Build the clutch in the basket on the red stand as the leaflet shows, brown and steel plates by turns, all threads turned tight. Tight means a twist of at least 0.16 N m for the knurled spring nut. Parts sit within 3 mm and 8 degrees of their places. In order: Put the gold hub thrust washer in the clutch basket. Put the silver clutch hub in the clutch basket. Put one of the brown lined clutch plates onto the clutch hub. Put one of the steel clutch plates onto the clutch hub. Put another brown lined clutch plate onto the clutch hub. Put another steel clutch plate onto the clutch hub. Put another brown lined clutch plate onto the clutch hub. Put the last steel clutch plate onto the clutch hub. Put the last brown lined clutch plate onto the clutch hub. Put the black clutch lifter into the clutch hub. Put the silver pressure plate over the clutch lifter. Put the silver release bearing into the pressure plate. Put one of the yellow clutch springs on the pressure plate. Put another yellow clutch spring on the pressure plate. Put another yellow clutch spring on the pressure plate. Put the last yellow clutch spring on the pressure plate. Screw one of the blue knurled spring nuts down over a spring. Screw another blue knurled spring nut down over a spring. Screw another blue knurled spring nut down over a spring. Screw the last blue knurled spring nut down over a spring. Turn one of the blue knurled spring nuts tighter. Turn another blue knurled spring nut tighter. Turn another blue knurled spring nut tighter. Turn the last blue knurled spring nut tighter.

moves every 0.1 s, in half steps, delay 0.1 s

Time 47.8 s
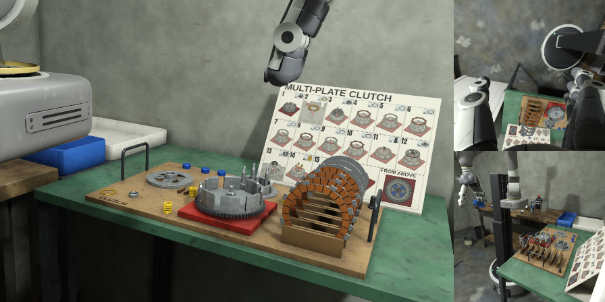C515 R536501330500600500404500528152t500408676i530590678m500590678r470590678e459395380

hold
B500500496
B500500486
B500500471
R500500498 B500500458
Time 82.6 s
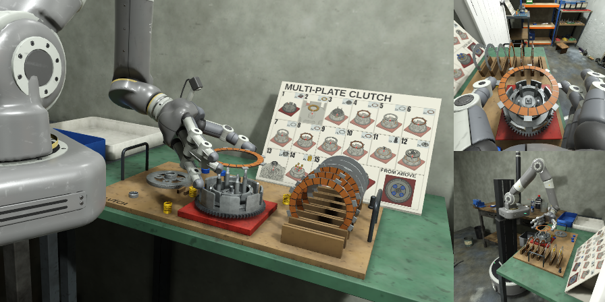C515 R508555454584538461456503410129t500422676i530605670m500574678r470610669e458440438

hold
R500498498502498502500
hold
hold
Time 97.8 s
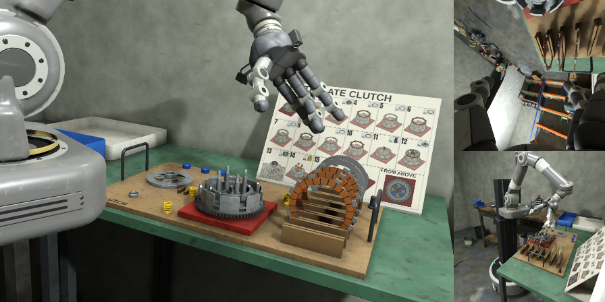C515 R535528440523574437581522555143t500416676i530625656m500582678r470623659e472428412

R530566483535574450500e476510538
R529576481535574452500e481516546
R529578481531572455500e498518537
R526574484528564461500e514520524
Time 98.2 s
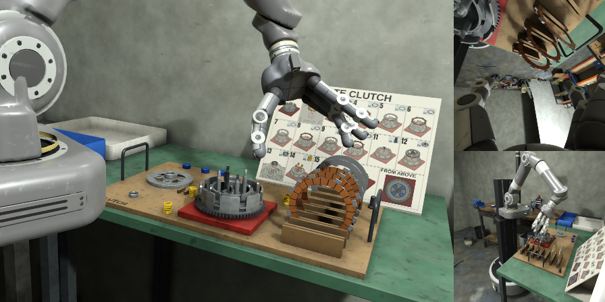C515 R542545435519582446596474495143t500416676i530625657m500582678r470623659e468431422

R520558487520546473500
R511538490514528484500
R504518497507512493500
hold
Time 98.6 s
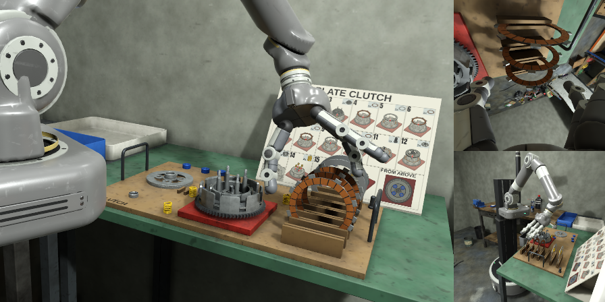C515 R546556433518585451583460462143t500416676i530625657m500582678r470623659e471434424

hold
hold
R498500500500500500500
R500500500
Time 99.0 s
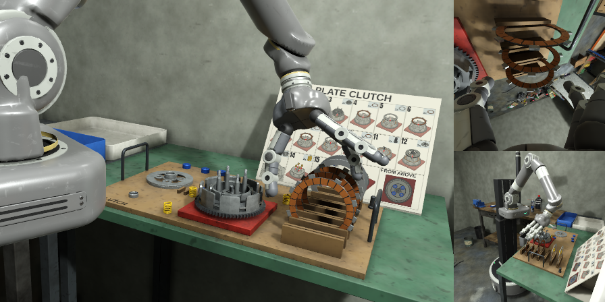C515 R546556433518585451583460461143t500416676i530625657m500582678r470623659e471434424

hold
hold
R503506495
R509514493502502502500
R515528490
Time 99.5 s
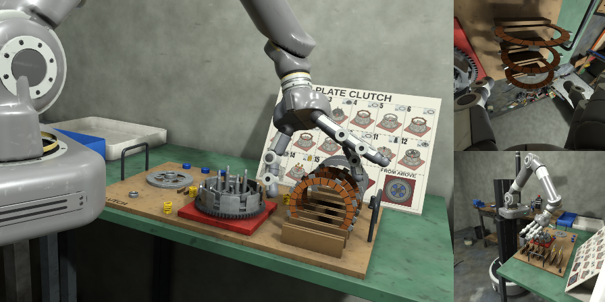C515 R546557433518585451583460461143t500416676i530625657m500582678r470623659e471434424

R517540491
R513538494
R512530496
R507522495
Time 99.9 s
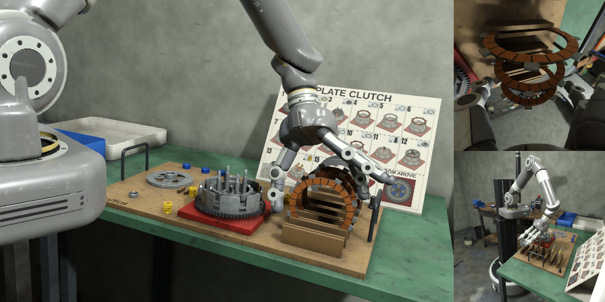C515 R549565431517586451583461460143t500416676i530625657m500582678r470623659e475438427

R506514497
R502506500
R500502500
hold
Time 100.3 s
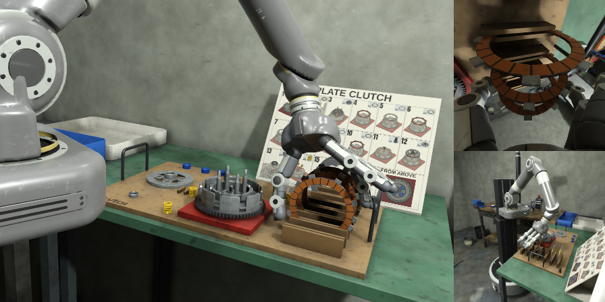C515 R550568430517586451583461460143t500416676i530625657m500582678r470623659e477440428

hold
Rt500508500m500493500r500502498
Rt500502500i500499501m500498500
Rt500504501i500494505m500495501r500499501
Rt500502500i500499500m500496500r500502498
Ri500501499m500497499
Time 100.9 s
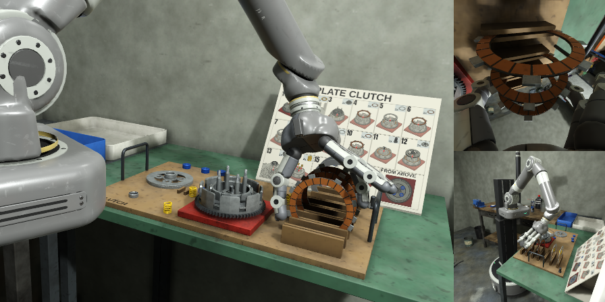C515 R550568430517586451583461460134t500420677i530621660m500577679r470622660e477440428

Rm500498499r500503497
Rt500499500i500502499
Rt500502501i500495504m500494502r500500499
R500492500i500493506r500497502
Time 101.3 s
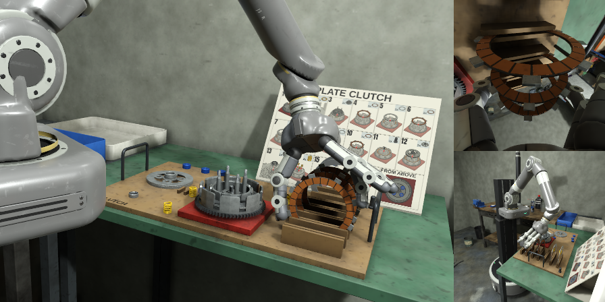C515 R550568430517586451583461460132t500420676i530625657m500576678r470621660e477440428

R500480500t500505500i500493506m500493501r500496503
R500468498i500492506r500498502
R500458498i500492506m500495500
R498452500498496502500i500493505r500501499
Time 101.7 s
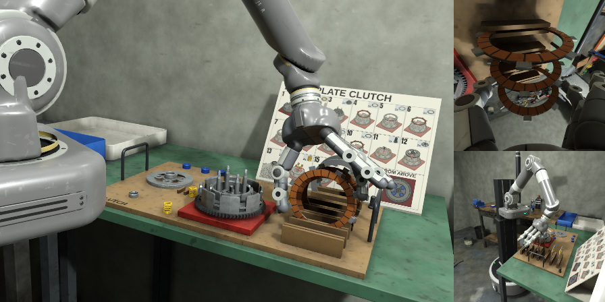C515 R550562430517586452583461460129t500421676i530616664m500574678r470613666e476438426

R496450503497488505500t500504501i500493505
R491440506493474509500
R483422509488454516500m500494501r500497502
R476406512481438523500
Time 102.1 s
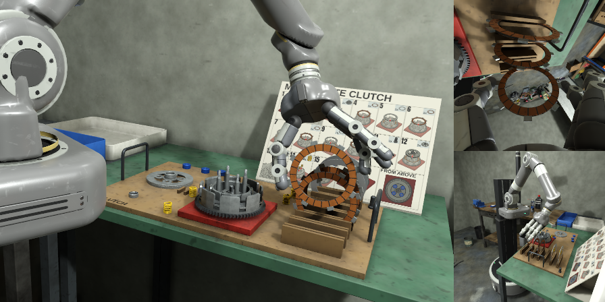C515 R549550431520585451590465475129t500421676i530608670m500574678r470614666e471432421

R472398515478430526500r500496503
R472410515474426526500
R472432515470426529500
R470460517468426529500
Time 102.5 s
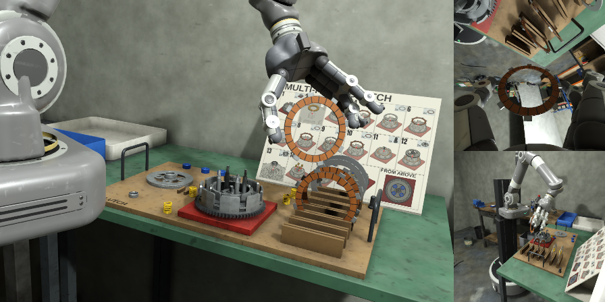C515 R543529434531582451593484532129t500421676i530607670m500574678r470610669e461423411

R470484517466426528500r500501499
R472496515464428528500
R472502515462430528500
R472502517460430529500r500498501
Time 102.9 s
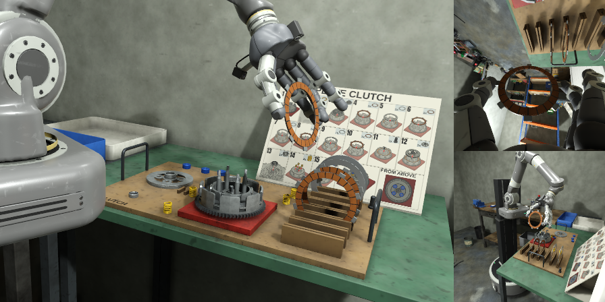C515 R536526438543576451556521580129t500421676i530607670m500574678r470611668e455420407

R470502517458432527500
R470502515456434527500
R470502515454434528500r500497502
R472500515452436528500
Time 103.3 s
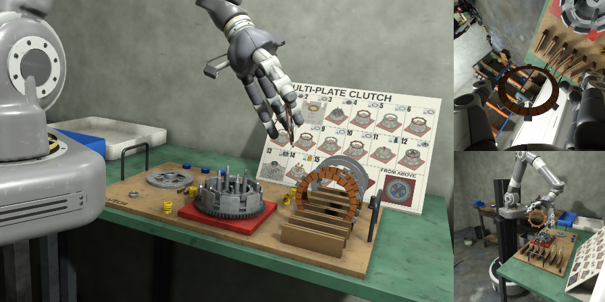C515 R531526441552570451510552585129t500422676i530607670m500574678r470608669e452420407

R472500515449438526500
R472502515448438527500
R470502515446440527500
R472500515443442525500
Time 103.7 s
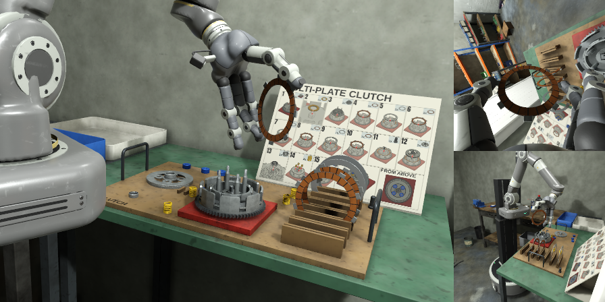C515 R525526444562563453461577551129t500422676i530607670m500574678r470606671e450420408

R472502515441444526500
R472504515441446526500
R472506515439446526500
R472520515437448524500
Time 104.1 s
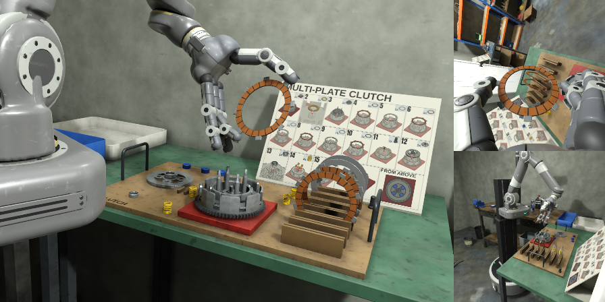C515 R519526448570555455436576493129t500422676i530607670m500574678r470606671e447420411

R472544515435450522500
R472566515433452523500
R472580515433456523500
R472586515434458521500
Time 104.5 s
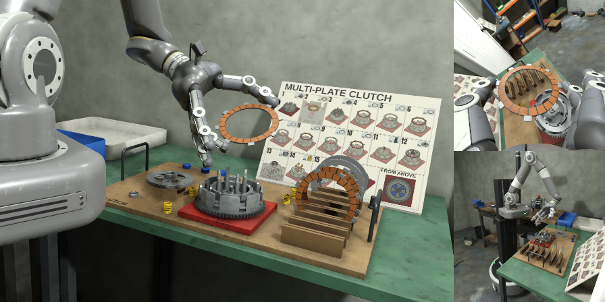C515 R512537451578545457439545435129t500422676i530607670m500574678r470606671e446425421

R476586512440462518500
R481572509452472514500
R487548506467482511500
R492526503483490507500
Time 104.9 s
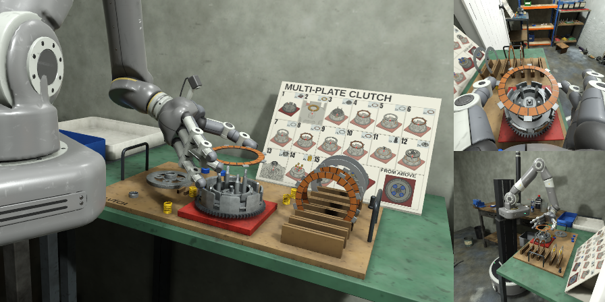C515 R507555454584537460456503410129t500422676i530607670m500574678r470606671e445439441

R498510500
hold
hold
hold
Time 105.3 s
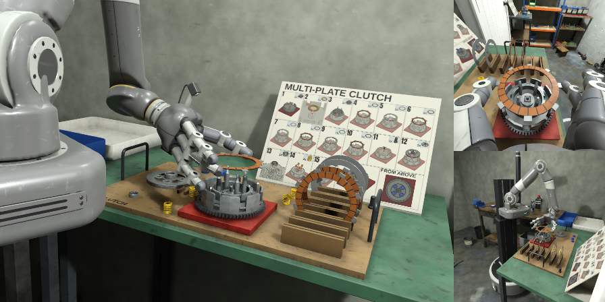C515 R507556454584537461458500409129t500422676i530607670m500574678r470606671e445440442

hold
R500512500
R500528500502500500500
R500546500
R500556500
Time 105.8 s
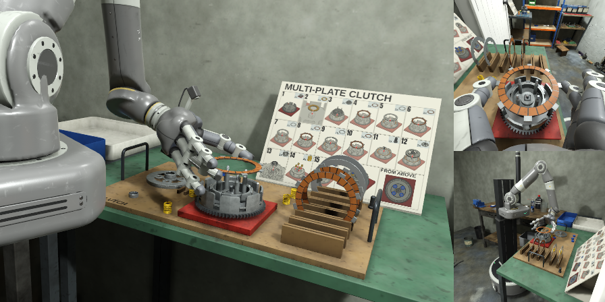C515 R507560454584537461458501409129t500422676i530607670m500574678r470606671e446444445

R502550500
R502538500e512530522
R500528498500498500500e511524517
R500522498
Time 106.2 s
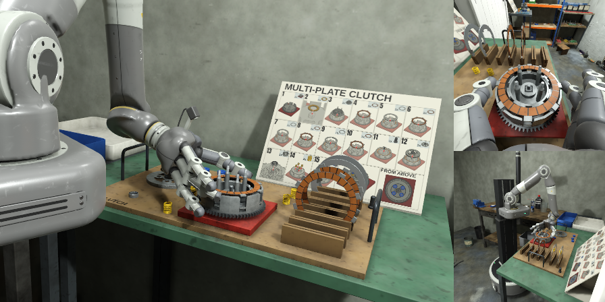C515 R507570454584537461457501410129t500422676i530607670m500574678r470606671e447450450

R500512500500500500500
hold
hold
hold
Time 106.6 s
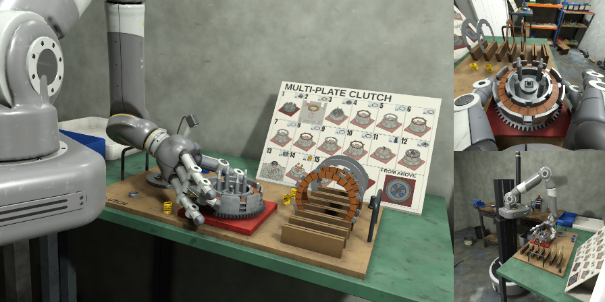C515 R507573454585537461458501409129t500421676i530607670m500574678r470606671e448453452

hold
Rt500502501m500498501
R500498498t500499500m500500501
Rt500498500m500501500
Rt500497500m500503500
Rt500496500m500504500
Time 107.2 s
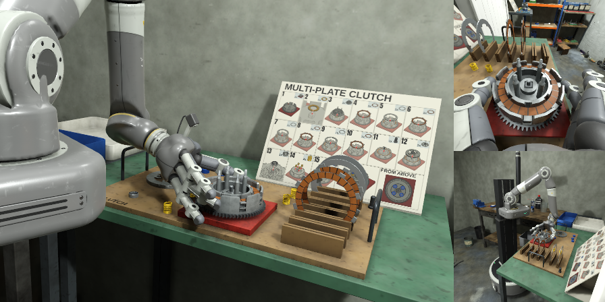C515 R507573454584537461458501409132t500420676i530607670m500575679r470606671e448453452

R500498500t500495500i500505497m500506500r500505497
R500486500t500497500i500511492r500512492
R500470500i500512491m500503500r500513490
R502444500502500500500i500510492r500510492
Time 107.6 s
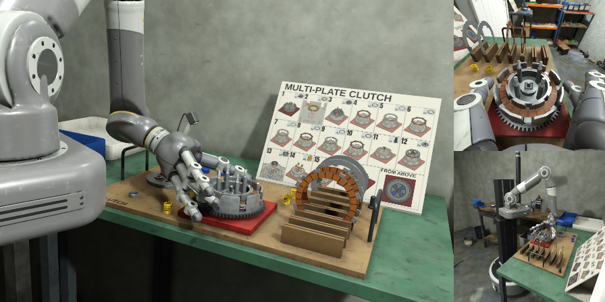C515 R507570454584537461458501409143t500415676i530614666m500581678r470614666e448452451

R506420501508502501500i500508493r500505496
R521408505523504502500t500501500r500508493
R535406507535506505500t500501500r500509492
R550412508548510509500i500502498r500505496
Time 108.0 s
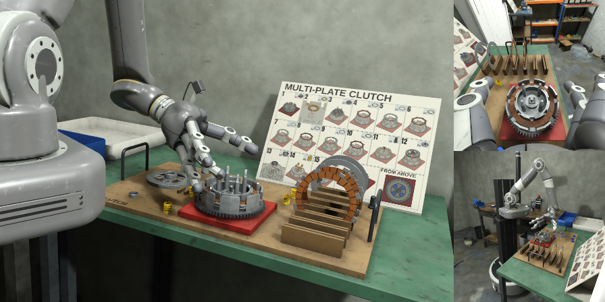C515 R510553455583543465456511411144t500416676i530623658m500582678r470620661e447438439

R563418512563516512500r500505496
R573426513571520515500r500503497
R585442515578528522500
R594460518584534529500
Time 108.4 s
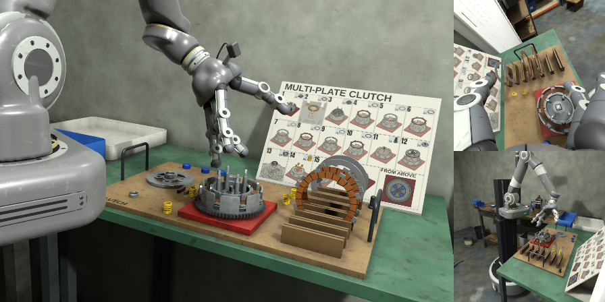C515 R525536458574564480442545432143t500416676i530624657m500582678r470623658e450421412

R590484518576536531500r500503497
R579504516564534530500
R572518517556534532500
R567532514549532531500
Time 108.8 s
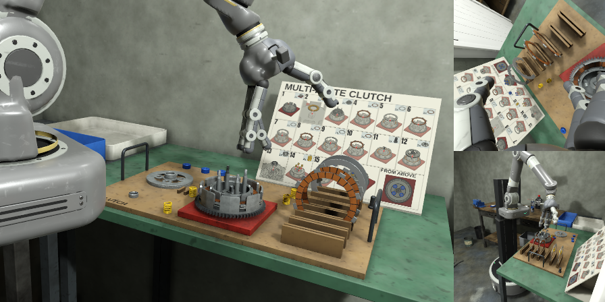C515 R542534462554584503418553480143t500416676i530624657m500582678r470622660e454417398

R564544510543530532500
R562550510540532534500
R563556512538532536500
R561564513537532539500
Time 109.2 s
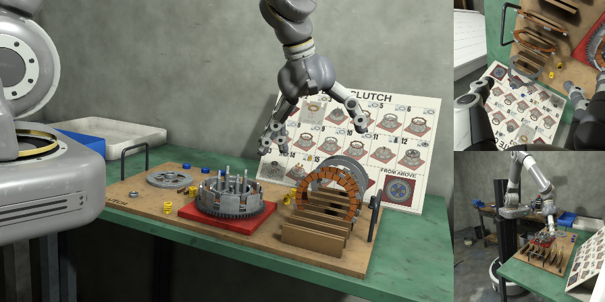C515 R556543465535592519407532517143t500416676i530625657m500582678r470622659e469422398

R556564511532530537500
R542552510523524531500
R525538506515516520500
R509520505507506509500
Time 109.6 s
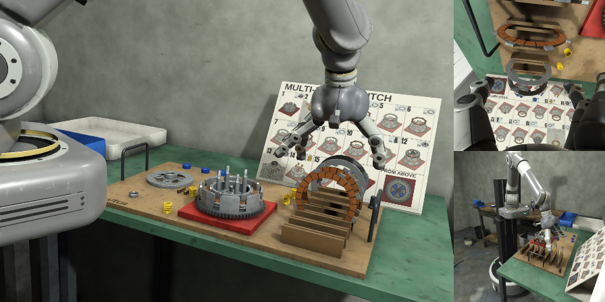C515 R567554467518593532409504541143t500416676i530625657m500582678r470622659e491432394

R498508502503500504500
hold
R498502500
hold
hold
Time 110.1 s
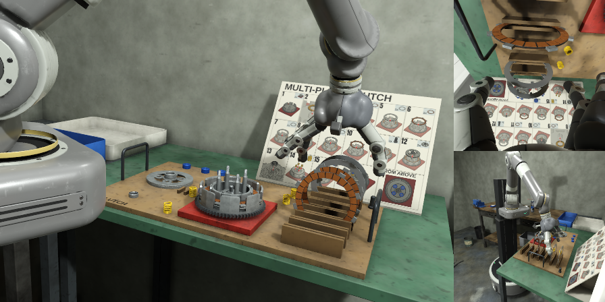C515 R568556468516593534409500542143t500416676i530625657m500582678r470622659e494435393

R500508500t500505500m500496500r500503497
R502518500
R502532500498500502500m500496500
R500542500t500503500m500496500r500503497
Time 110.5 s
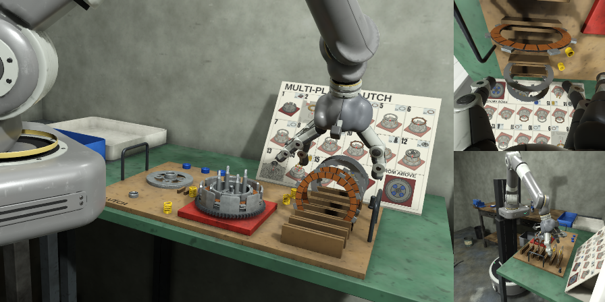C515 R568559468516593534409500542135t500420676i530625657m500579679r470622660e495435393

R500542500500500500500
R500532498t500502500
R500522498t500500501i500499501m500497500r500503497
R500516500t500502501i500495504m500494501r500499500
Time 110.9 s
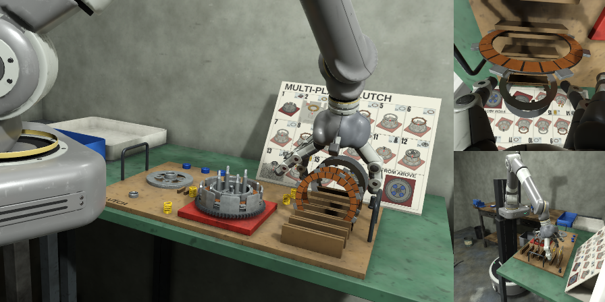C515 R568567468515593534409500542129t500422676i530624657m500575679r470621661e500440395

Rt500499500i500500501m500499500r500504496
R500502500t500504500i500497503m500495501r500503498
Rt500500499i500502498m500500499r500507494
Rt500500499i500502499m500503499r500505496
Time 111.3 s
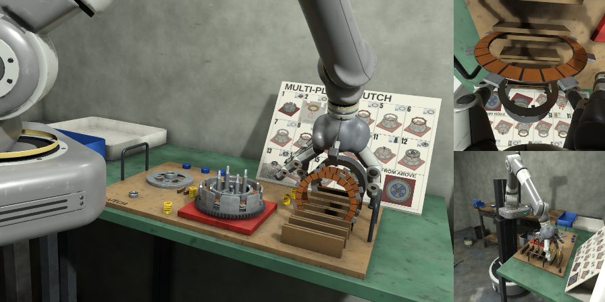C515 R568568468515593534409500542124t500424677i530622659m500571679r470620661e501440395

Rt500502499m500499499r500503497
Rt500505500m500496500
Rm500496500
Rt500505500m500495500r500503497
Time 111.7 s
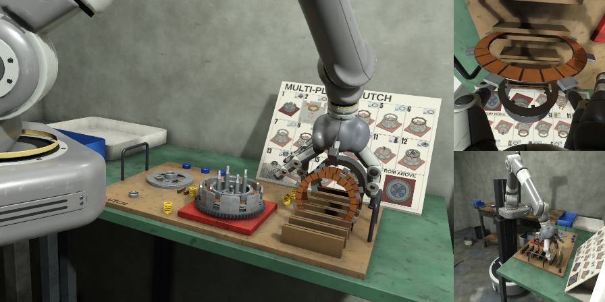C515 R568568468515593534409500542120t500426676i530625657m500569678r470621660e501440395

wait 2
Rt500499500i500499501m500497500r500503497
Rt500501501i500493506m500493501r500500499
R500498500t500502501m500494501r500497502
R500486500t500506501i500492506m500493501r500497503
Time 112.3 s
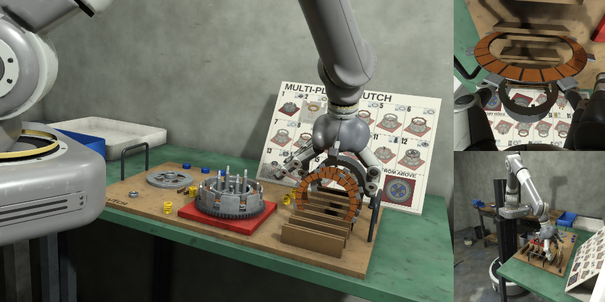C515 R568568468515593534409500542115t500427676i530622660m500566678r470618662e500440395

R500474500i500492506r500498501
R500462500t500506500i500492506
R498454500i500492505m500494500r500499500
R490450500495496495500t500504500i500493504r500494504
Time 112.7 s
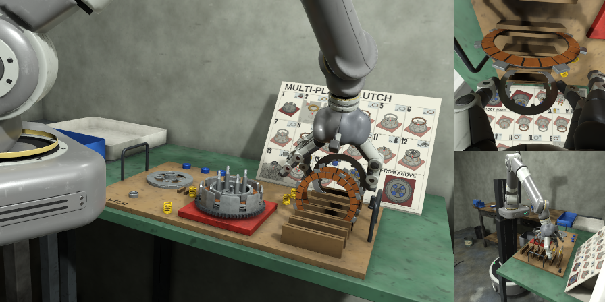C515 R568563468516593534409500542114t500429676i530613666m500566679r470614666e498438394

R477446496488490488500i500495503r500492505
R459432494478480475500
R442420491466472467500
R434424490460468466500
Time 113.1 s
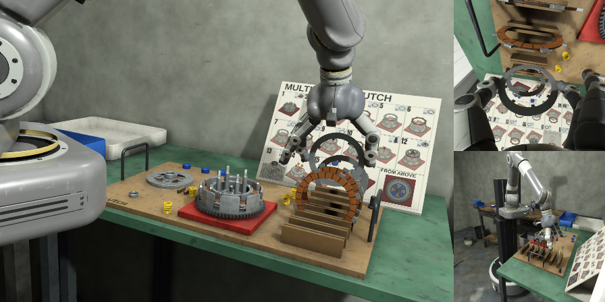C515 R563551467523594527407513534114t500429676i530607670m500566678r470607670e486429396

R436436490457468468500
R438446490455470471500
R431460489449470472500
R421474486441466471500
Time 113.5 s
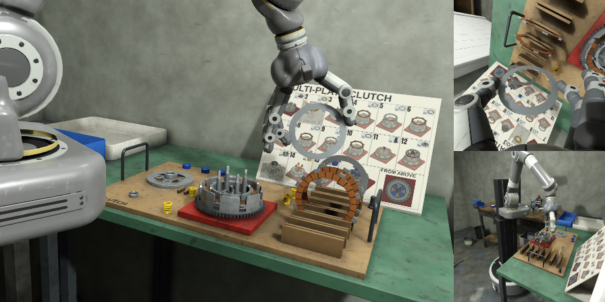C515 R548535463544590504410544498114t500429676i530606670m500566678r470606670e460419400

R417492487433466472500
R413512485423466476500
R411536486418468479500
R413560485416472483500
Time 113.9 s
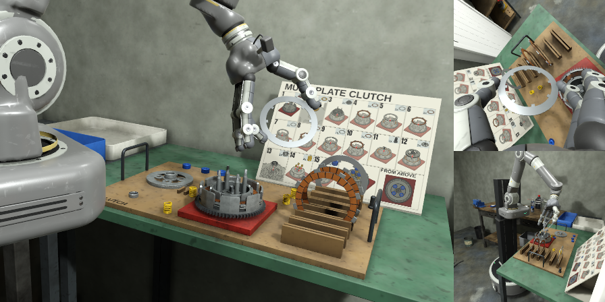C515 R530535459563574476427546450114t500429676i530606670m500566678r470606670e454421411

R417576485419478489500
R425582486426486493500
R435578486437490496500
R454558491455494497500
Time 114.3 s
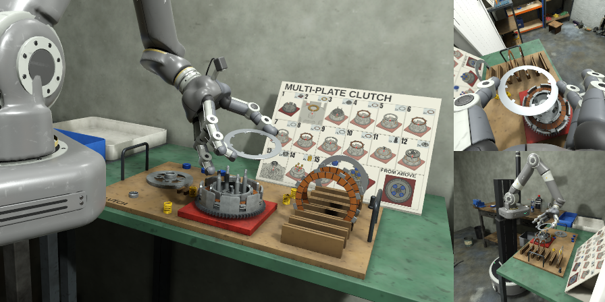C515 R514548456573550453438518423114t500429676i530606670m500566678r470606670e452433432

R472536492473498498500
R489516496488500500500
hold
hold
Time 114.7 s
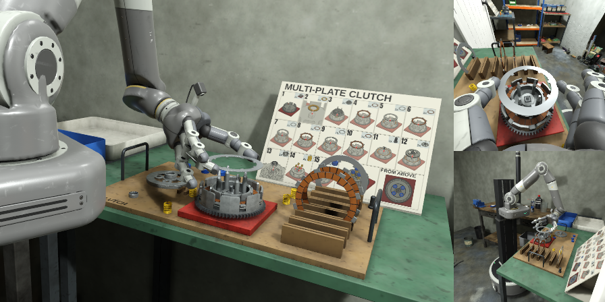C515 R507556454575537445441500419114t500429676i530606670m500566678r470606670e449445445

hold
hold
R500510500
R498522500
R500534500
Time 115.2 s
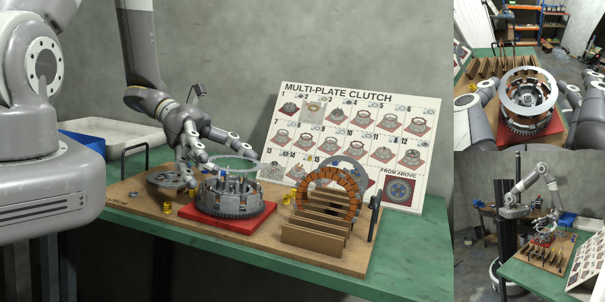C515 R507557454575537445441500419114t500429676i530606670m500566678r470606670e449445446

R500540500
R500534500
R500522500
R500510500
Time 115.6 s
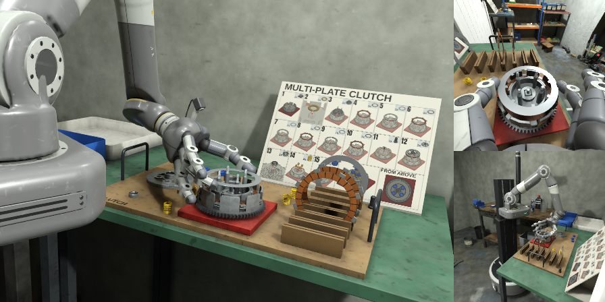C515 R507565455575537445441500419114t500429676i530606670m500566678r470606670e450451450

hold
hold
Rt500503500i500499500m500495500r500499501
Rt500501500i500499500m500498500r500499500
R500498500t500499500i500501500m500501500r500500499
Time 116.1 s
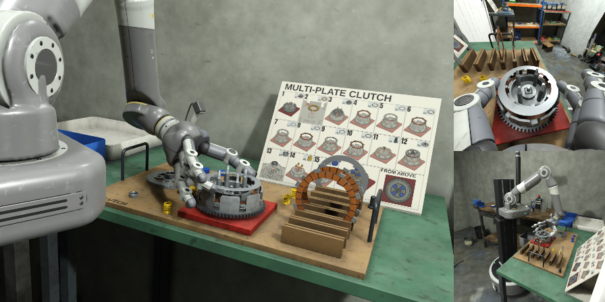C515 R507566455575537445441500419114t500428676i530605671m500566678r470606670e450452451

Rt500498500i500501500m500502500r500501500
Rt500496500m500503500
R500498498t500495500i500501499m500505500r500502499
R500486498502500500500t500488500i500509494m500513500r500508494
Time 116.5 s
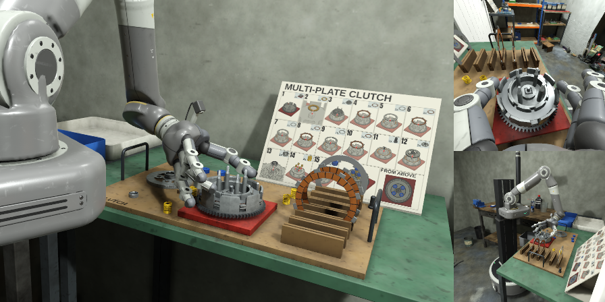C515 R507566455575537445441500419119t500426676i530606670m500568678r470608670e450451451

R502470500504502497500t500490500i500514490m500513500r500513491
R508442499515508492500t500493500i500514490r500513490
R514418496530516485500i500510492r500510493
R521398493549530476500r500504496
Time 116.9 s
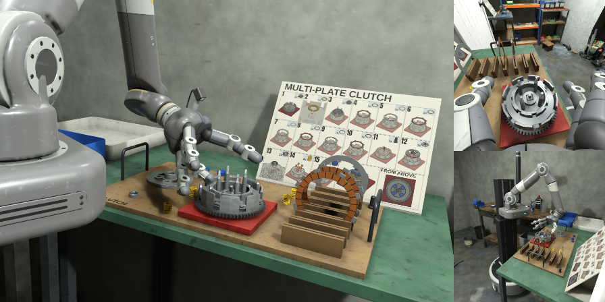C515 R508557455574539445438509422142t500416676i530620661m500581678r470620661e449446446

R529392491564542468500i500503497r500505496
R533396491573548460500
R535408490574554458500
R535434490572558458500i500501499
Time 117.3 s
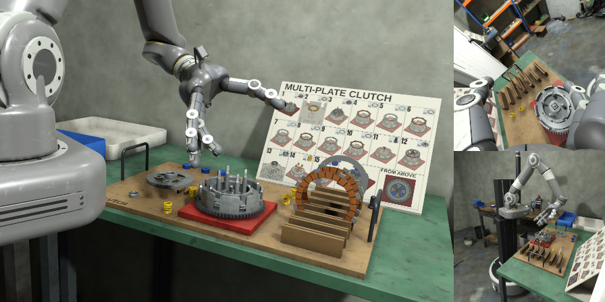C515 R515534453568548444428558462143t500415676i530624657m500582678r470625657e449430428

R535460492568560457500
R535482492566562457500
R535494490564564457500
R537498488564566457500
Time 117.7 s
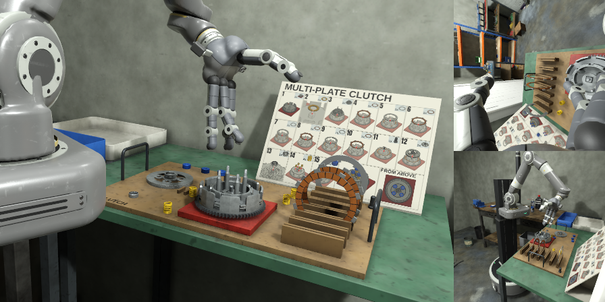C515 R522527451558558443450581532144t500415676i530624657m500582678r470625657e451425419

R537498490562568458500
R535498490558570458500
R535498490556574459500
R535500490554576459500
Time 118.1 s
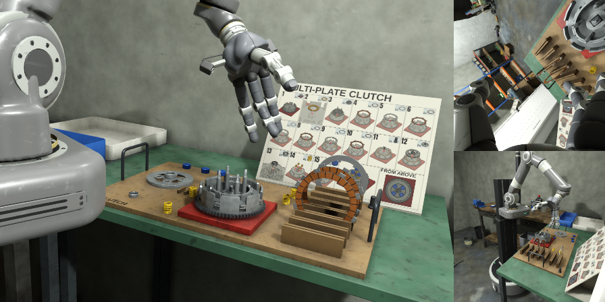C515 R531526448547569444514557581143t500415676i530625657m500582678r470625657e455424417

R535500490550576460500
R535502490548578458500
R537508490546582458500
R537530490542584461500
